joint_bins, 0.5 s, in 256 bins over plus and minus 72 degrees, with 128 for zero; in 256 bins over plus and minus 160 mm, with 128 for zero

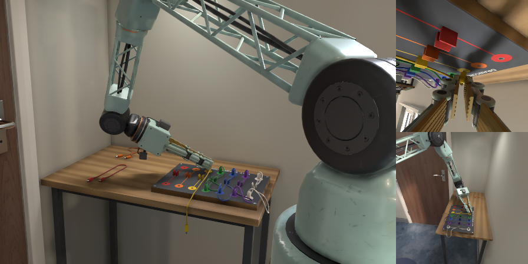R joints 35 66 89 -57 74 156, 470 -646 852, -76 -45 -47, 51 -86 1, 9. Torso joints 162. Base. Camera 85 531 1284, 32 -91 -25, -94 -34 3

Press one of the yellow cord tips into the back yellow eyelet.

128 128 128 128 128 128 1 128 128 128 128
